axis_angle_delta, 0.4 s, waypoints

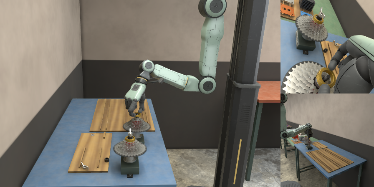R 435 190 161, 0 3 -100, 44 90 3, 21, tips 22 29 129, 23 83 130, 8 54 76, -14 51 67. Base. Camera 298 1452 678, 9 -95 -30, -99 -10 2

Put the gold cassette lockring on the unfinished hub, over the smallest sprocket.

position: -0.1 -0.1 -1.6; rotation: 0.00 0.01 -1.00 9.9; gripper: 0.5; thumb: 0.0 0.5 -0.2; index: 0.1 -0.5 -0.2; middle: 0.0 0.0 0.1; ring: 0.0 0.0 0.0
